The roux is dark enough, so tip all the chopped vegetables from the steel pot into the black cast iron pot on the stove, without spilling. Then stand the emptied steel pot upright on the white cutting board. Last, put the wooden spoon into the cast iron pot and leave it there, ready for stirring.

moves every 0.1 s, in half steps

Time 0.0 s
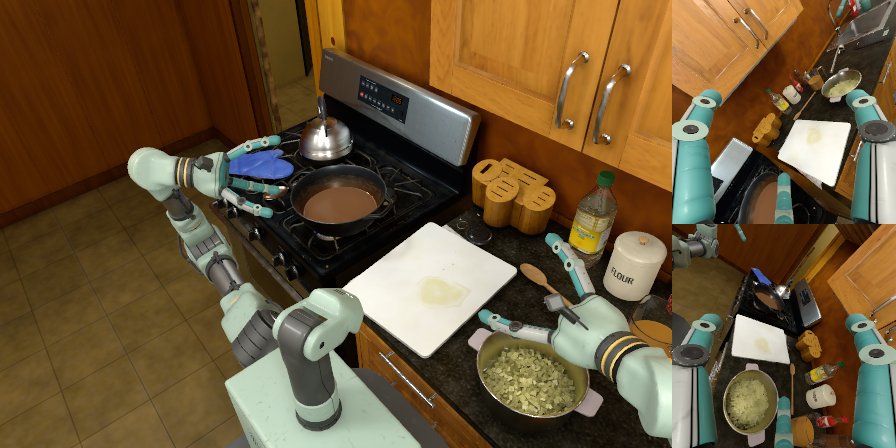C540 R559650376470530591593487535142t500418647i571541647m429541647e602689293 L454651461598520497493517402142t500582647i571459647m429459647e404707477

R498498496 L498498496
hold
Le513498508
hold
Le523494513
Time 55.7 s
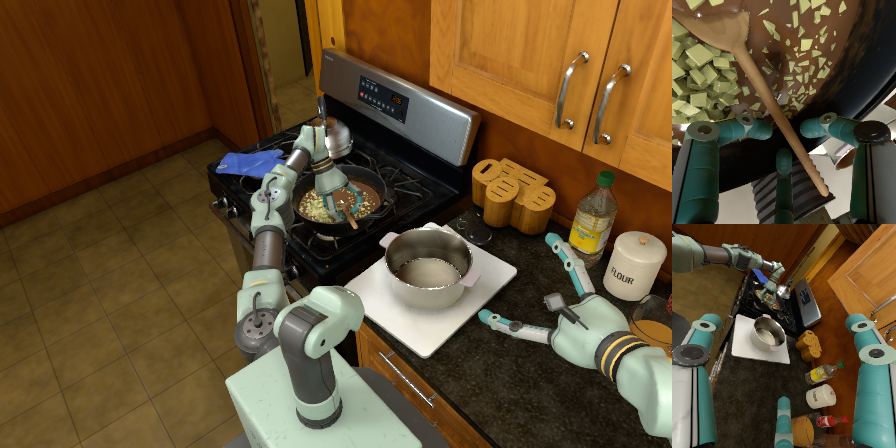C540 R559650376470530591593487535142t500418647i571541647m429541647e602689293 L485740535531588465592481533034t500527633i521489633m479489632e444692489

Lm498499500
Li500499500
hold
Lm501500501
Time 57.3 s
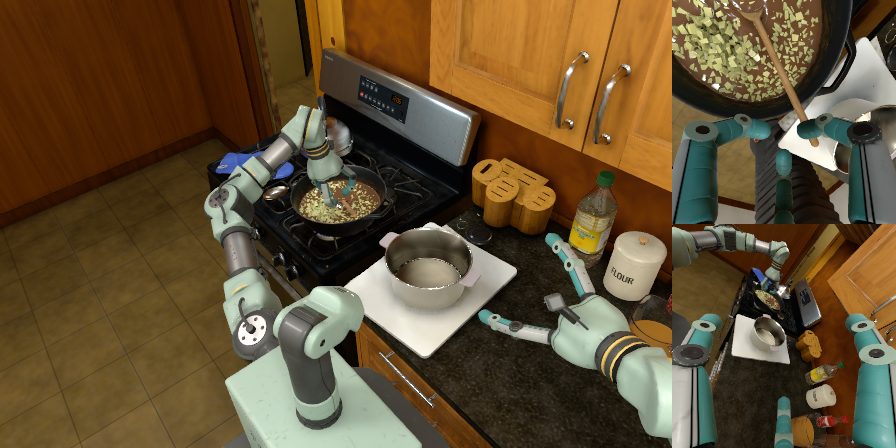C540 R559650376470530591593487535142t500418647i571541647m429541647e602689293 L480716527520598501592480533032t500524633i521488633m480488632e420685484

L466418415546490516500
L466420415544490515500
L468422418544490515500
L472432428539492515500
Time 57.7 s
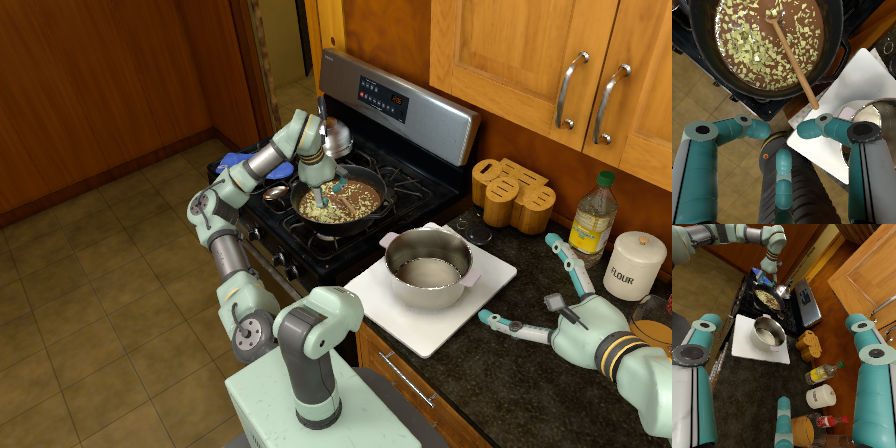C540 R559650376470530591593487535142t500418647i571541647m429541647e602689293 L475704516512596526592480533032t500524633i521488633m480488632e412684480

L479446441531494512500
L485464460519496508500
L491478477
hold
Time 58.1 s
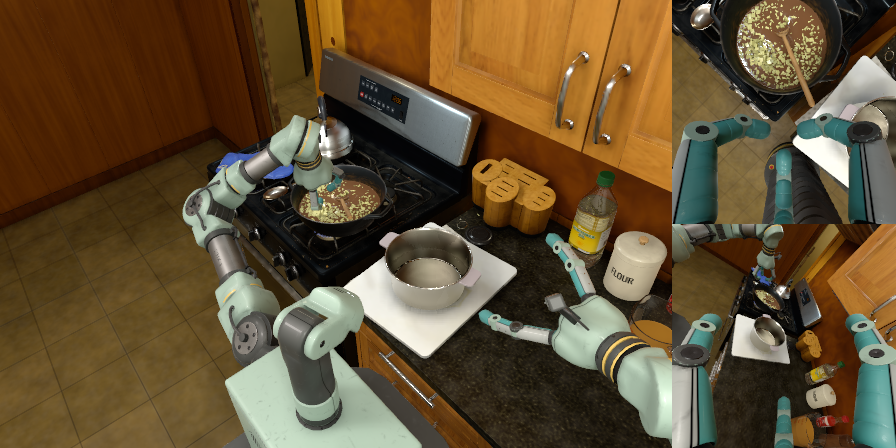C540 R559650376470530591593487535142t500418647i571541647m429541647e602689293 L473699510507593537592480533032t500524633i521488633m480488632e410682479

hold
hold
hold
hold
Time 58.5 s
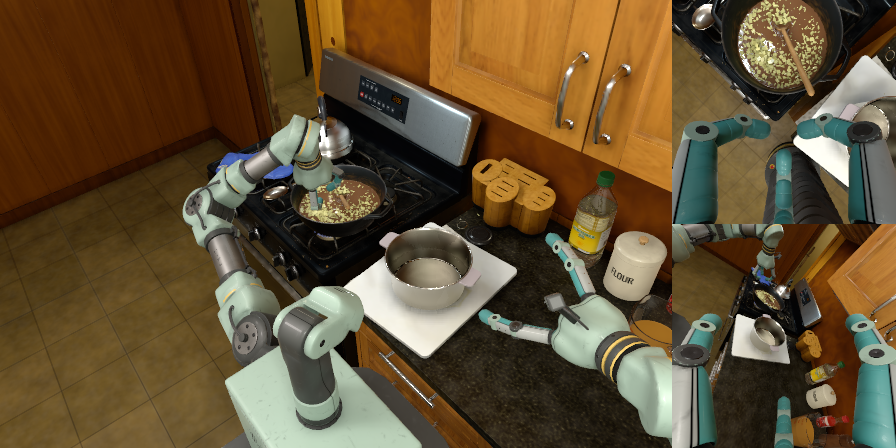C540 R559650376470530591593487535142t500418647i571541647m429541647e602689293 L473699510507593536592480533032t500524633i521488633m480488632e410682479

hold
L500496496
L503496494
hold
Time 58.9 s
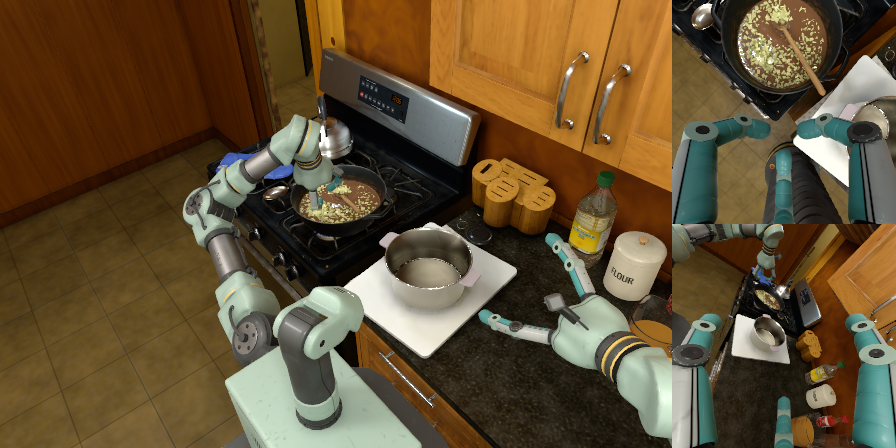C540 R559650376470530591593487535142t500418647i571541647m429541647e602689293 L473698510507593536592480533032t500524633i521488633m480488632e410682479

hold
hold
hold
hold
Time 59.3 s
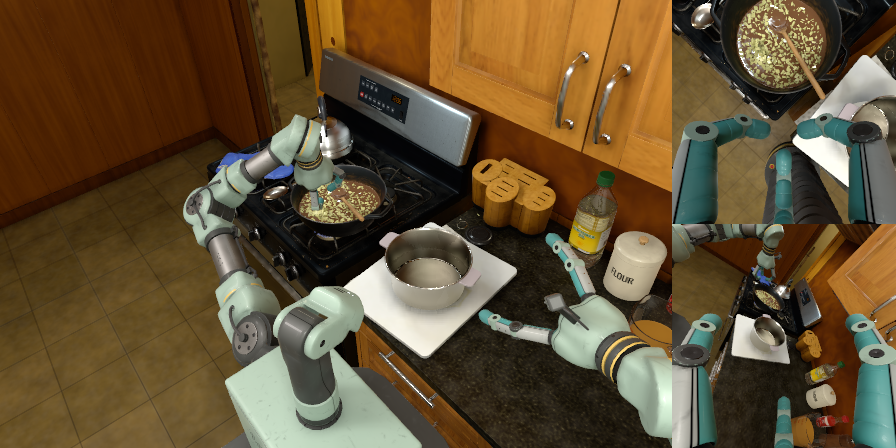C540 R559650376470530591593487535142t500418647i571541647m429541647e602689293 L473698509507593536592480533032t500524633i521488633m480488632e410681479

hold
hold
hold
hold
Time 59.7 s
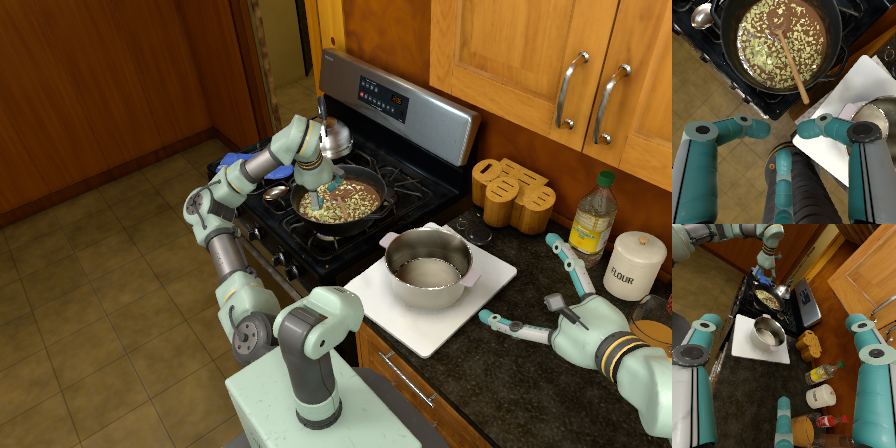C540 R559650376470530591593487535142t500418647i571541647m429541647e602689293 L473698509507593536592480533032t500524633i521488633m480488632e410681479

hold
hold
hold
hold
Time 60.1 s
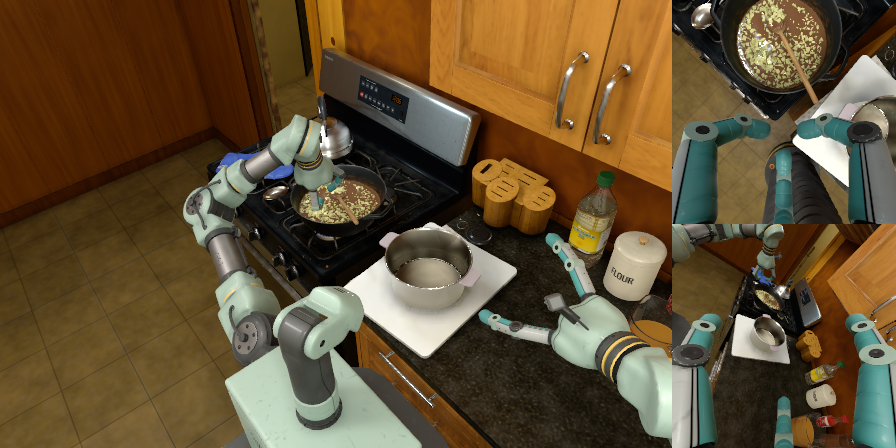C540 R559650376470530591593487535142t500418647i571541647m429541647e602689293 L473698509507593536592480533032t500524633i521488633m480488632e410681479

hold
hold
hold
hold
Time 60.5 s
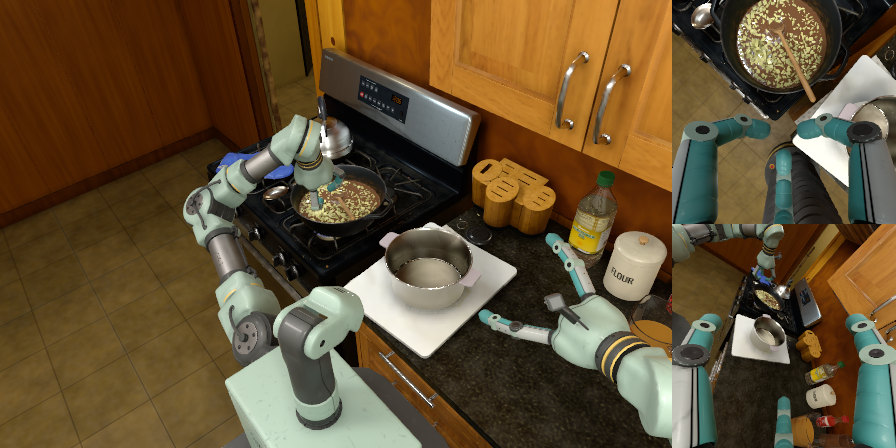C540 R559650376470530591593487535142t500418647i571541647m429541647e602689293 L473698509507593536592480533032t500524633i521488633m480488632e410681479

hold
hold
hold
hold
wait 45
done
